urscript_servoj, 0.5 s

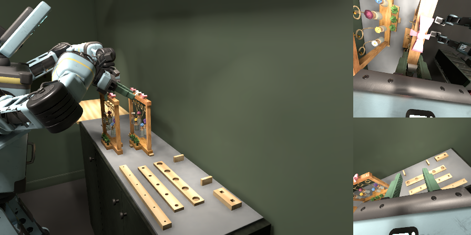R joints 129 66 -87 138 61 -94 -98, 437 -301 374, 81 -19 -55, -24 -97 -2, 50. L joints 126 22 -101 90 -67 89 -23, 460 76 274, 0 -1 -100, -100 -1 0, 22. Torso joints 502. Base. Camera 107 -1226 602, 47 83 -31, 87 -49 1
servoj([2.2442, 1.1498, -1.5253, 2.4040, 1.0686, -1.6331, -1.7143]) # right
rq_move(140) # right
servoj([2.2025, 0.3782, -1.7556, 1.5732, -1.1680, 1.5473, -0.4053]) # left
rq_move(205) # left
set_torso([0.502])
set_base([0.000, 0.000, 0.0000])

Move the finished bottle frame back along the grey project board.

servoj([2.2054, 0.3727, -1.7545, 1.5665, -1.1655, 1.5564, -0.4080]) # left
rq_move(255) # left
set_base([0.000, 0.000, -0.0002])
